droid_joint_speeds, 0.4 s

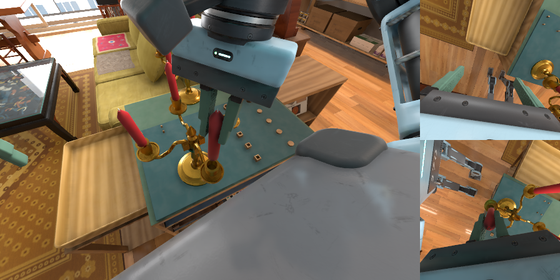R joints 147 44 -77 129 127 -89 -30, 316 -121 356, -6 19 -98, 86 52 5, 20. L joints 131 47 -76 108 -77 107 -116, 473 224 305, 0 0 -100, 0 -100 0, 110. Torso joints 339. Base. Head -32 54. Camera 199 -39 529, 50 -31 -81, -53 -85 0

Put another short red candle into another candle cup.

[-0.01, 0.00, -0.01, 0.02, -0.02, 0.01, 0.01, 0.91, 0.00, 0.00, 0.00, 0.00, 0.00, 0.00, 0.00, 0.00, 0.000, 0.000, 0.000, 0.000, 0.00, 0.00]
